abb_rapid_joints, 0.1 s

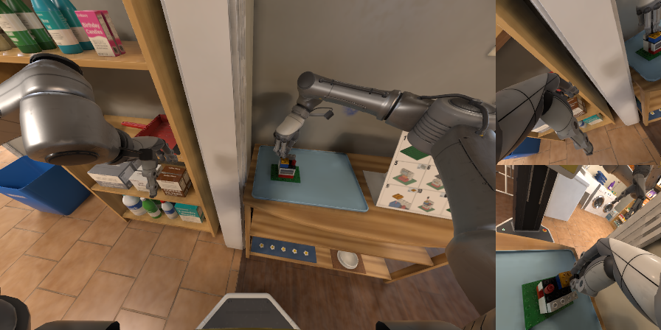R joints 80 49 -71 83 128 -82 -80, 631 -144 131, 0 0 -100, -61 79 0, 7, tips 16 38 134, 26 62 135, 7 60 135, -11 46 60. L joints 58 75 -29 141 -107 98 -108, 432 225 230, 0 0 -100, -100 0 0, 104, tips 9 10 133, 25 -112 135, 6 -113 135, -11 -113 131. Torso joints 623. Base. Camera 137 1 564, 70 0 -71, 0 -100 0
T_ROB_R: MoveAbsJ [80.3,49.5,-70.6,83.2,127.7,-82.4,-80.3], vmax, fine, tool0;
T_ROB_R: g_MoveTo 6.7;
T_ROB_R: Set_thumb [16.5,37.9,134.2];
T_ROB_R: Set_index [25.7,61.9,135.3];
T_ROB_R: Set_middle [6.5,59.6,135.3];
T_ROB_R: Set_ring [-11.0,46.4,60.1];
T_ROB_L: MoveAbsJ [58.3,74.7,-28.6,140.7,-107.2,97.9,-107.7], vmax, fine, tool0;
T_ROB_L: g_MoveTo 103.7;
T_ROB_L: Set_thumb [8.8,10.0,133.1];
T_ROB_L: Set_index [24.9,-112.4,134.9];
T_ROB_L: Set_middle [6.5,-112.6,135.3];
T_ROB_L: Set_ring [-11.4,-113.2,131.3];
Set_torso [623.0];
Set_base [0.0,0.0,0.0];

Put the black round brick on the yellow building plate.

T_ROB_R: MoveAbsJ [79.9,49.3,-70.4,82.8,127.8,-82.5,-80.8], vmax, fine, tool0;
T_ROB_R: g_MoveTo 0.0;
T_ROB_R: Set_thumb [15.5,48.3,131.1];
T_ROB_R: Set_index [24.3,55.5,133.2];
T_ROB_R: Set_middle [6.5,55.5,133.4];
T_ROB_R: Set_ring [-11.0,45.9,60.2];
